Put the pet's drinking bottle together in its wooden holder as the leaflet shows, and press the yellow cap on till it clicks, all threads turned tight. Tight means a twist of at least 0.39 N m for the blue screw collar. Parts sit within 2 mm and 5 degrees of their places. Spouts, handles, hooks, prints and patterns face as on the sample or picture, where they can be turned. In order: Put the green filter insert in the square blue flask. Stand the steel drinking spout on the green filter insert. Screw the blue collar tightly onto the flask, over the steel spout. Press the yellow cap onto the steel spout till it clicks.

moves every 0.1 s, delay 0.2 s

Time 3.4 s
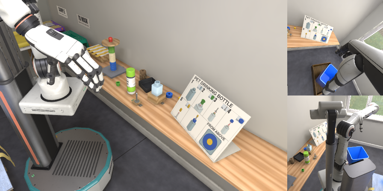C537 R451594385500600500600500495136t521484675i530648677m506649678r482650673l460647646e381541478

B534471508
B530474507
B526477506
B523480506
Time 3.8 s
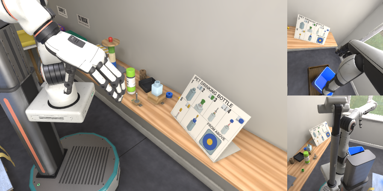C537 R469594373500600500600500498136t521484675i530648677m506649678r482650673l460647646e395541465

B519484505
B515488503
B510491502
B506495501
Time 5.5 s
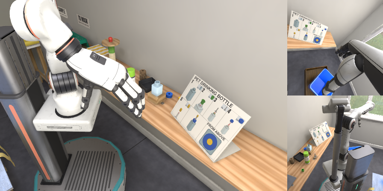C537 R479603367500600500600500499136t521484675i530648677m506649678r482650673l460647646e405550457

R500520500e500521500
R500520500e500521500
R499519501e500521500
R499517501e500521500
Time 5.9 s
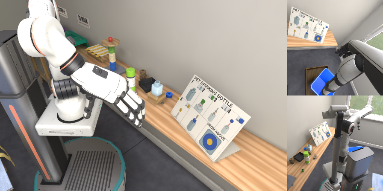C537 R479612367500600500600500499136t521484675i530648677m506649678r482650673l460647646e405559456

R500511500e500517499
hold
hold
R500499501
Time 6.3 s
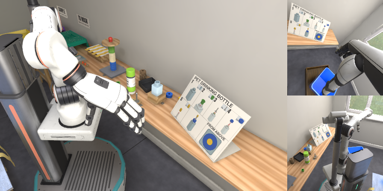C537 R479619367500600500600500499136t521484675i530648677m506649678r482650673l460647646e405566456

hold
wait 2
Ri501500500r500493501l500499500
Ri502500500m501500500r500461498l502479508
Ri503500500m503500500r502417467l507436502
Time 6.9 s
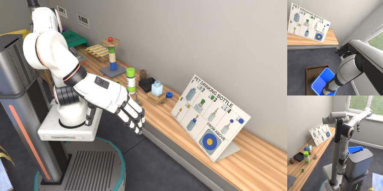C537 R479618367500600500600500499136t521484675i530648677m506649678r482650673l460647646e405566456

Rr503420431l510413467
Rm502500500r503456428l507436435
Rr501490462l503477442
Rr501500492l500501471
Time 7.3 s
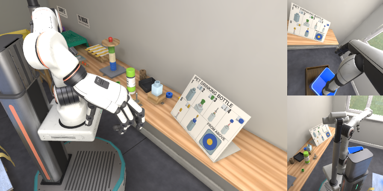C537 R479618367500600500600500499136t521484675i533648677m508649678r485558620l469563631e405566456

Ri501500500r500500497l500502494
R501500503t500504501i501493501m500496500r500501495l501500497
R504500508t500510501i500487501m500490500r500501495
R509499517t500511501i500486500m500488500
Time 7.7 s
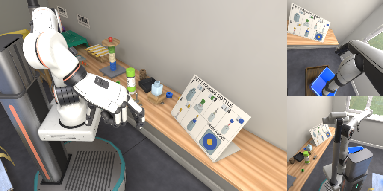C537 R479618367500600500600500499136t521484675i534648677m509649678r486556597l469556587e405566457

R516498529500499500500t500513500i500489500m500488500l500500499
R522497540500498500500t500512500i500488500m500488500
R525496546t500512500i500487500m500488500
R525496548500499499500t500513500i500488500m500488500
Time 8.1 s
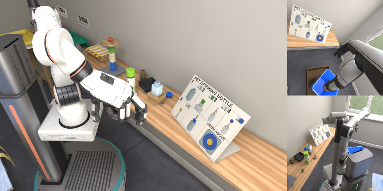C537 R484618376499600500600501500112t522500677i534630678m509634678r486557594l470555585e402566463

R525496551500498499500t500512500i500488500m500488500
R524496552t500511500i500488500m500488500
R522497551t500510500i500488500m500488500
R520497551501499499500t500510500i500488500m500488500
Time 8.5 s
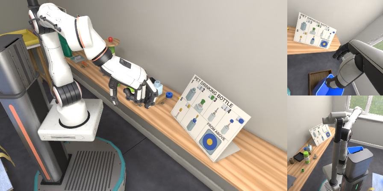C537 R495617398499600499600501502080t522515677i533614678m509618678r486557594l470555585e393568469

R518496552501498499500t500509500i500490500m500488500
R516497553t500509500i500495500m500489500
R514497554t500509500i500497500m500495500
R512498555501499499500t500501500i500498500
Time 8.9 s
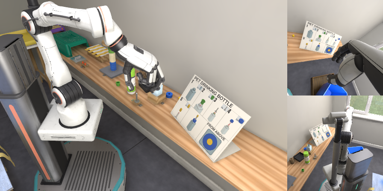C537 R504615423499600499600501504050t521528677i533599678m509601678r486557594l470555585e384569469

R508498555t501510498i499493499m500494498r500500497l500500498
R505499555501499499500t500502500i501500500m500498500r500500499l501500500
R502500556t500507499i500498499m500497499r500500499l501500500
R499501555t499498501i501503500m500502501r500500502l500500501
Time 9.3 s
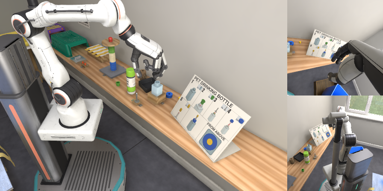C537 R508615444499600499600501505038t522536676i533594678m509596677r486557592l470555583e377571464

R496502556501499499500r500500501l500500501
R493504555
R490505554502499500500
R487506553
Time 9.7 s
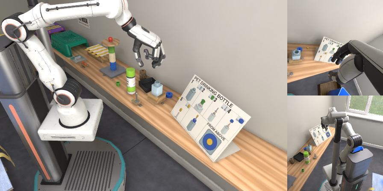C537 R507616468500600498600500505040t521536677i534597678m509597678r486557594l470555585e372572454

R485508553
R483509552501499500500
R481511551
R480512549
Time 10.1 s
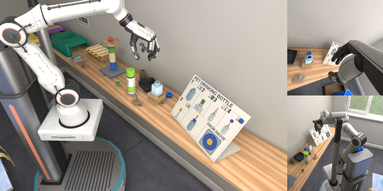C537 R501618492500600499600500506041t521535677i534597678m509597678r486557594l470555585e375572443

R478514548
R476516548
R475519547
R475521545501499501500
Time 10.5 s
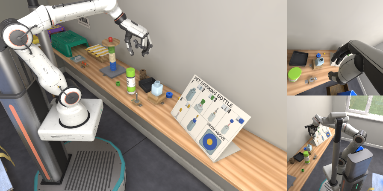C537 R490625516501600499600499506041t521535677i534597678m509597678r486557594l470555585e384571436

R474523542
R474525541
R473528539
R473531537
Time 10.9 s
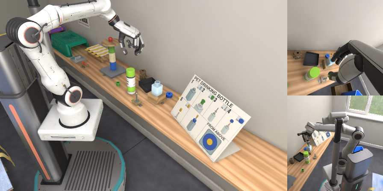C537 R480633533501600499600499507041t521535677i534597678m509597678r486557594l470555585e394569438

R474534534
R475538532
R476542528
R478544523
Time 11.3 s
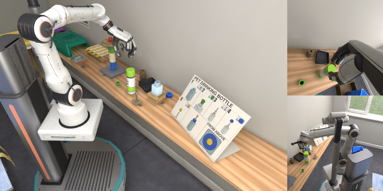C537 R468647549501600499600499507041t521535677i534597678m509597678r486557594l470555585e401567447

R480548519
R484550514
R488553508
R491552503
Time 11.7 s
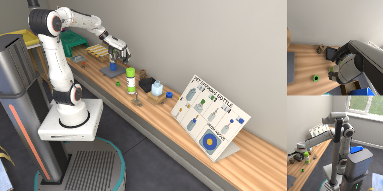C537 R458667559501600499600499507041t521535677i534597678m509597678r486557594l470555585e405566459

R495550499
R498543497
R500530496
R501517496
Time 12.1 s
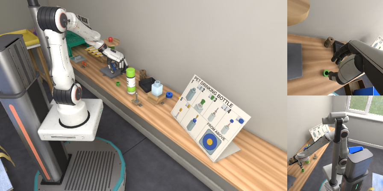C537 R455691561501600499600500507041t521535677i534597678m509597678r486557594l470555585e407567470

R502506497
hold
hold
hold
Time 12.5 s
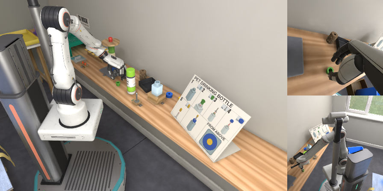C537 R455695560500600500600500507041t521535677i534597678m509597678r486557594l470555585e407567472

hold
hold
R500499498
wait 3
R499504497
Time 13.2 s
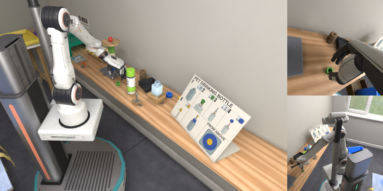C537 R455695560500600500600500507041t521535677i534597678m509597678r486557594l470555585e407567472

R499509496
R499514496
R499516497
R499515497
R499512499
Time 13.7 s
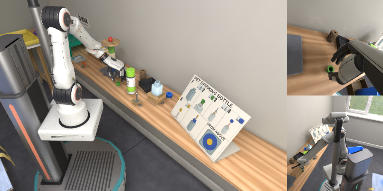C537 R454700558500600500600500507041t521535677i534597678m509597678r486557594l470555585e408568475

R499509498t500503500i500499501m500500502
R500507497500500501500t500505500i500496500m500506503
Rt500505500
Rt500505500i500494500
